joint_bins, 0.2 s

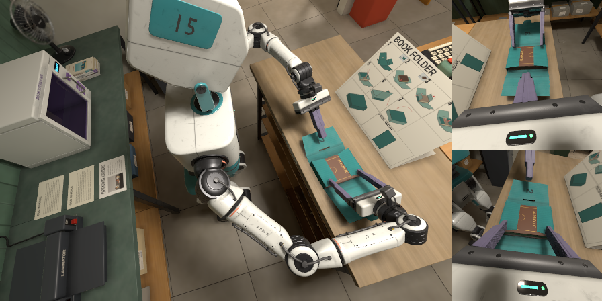R joints 66 45 -57 60 -61 93 -87, 527 -219 946, -14 77 -63, 98 18 0, 106. L joints 79 39 -82 111 -97 44 0, 480 -40 985, 25 -73 -64, -94 -33 0, 0. Torso joints 352. Base. Camera 155 -404 1746, -8 43 -90, 98 -11 -14

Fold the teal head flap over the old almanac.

128 128 128 128 128 128 128 211 126 152 125 137 135 123 118 0 127 128 128 128
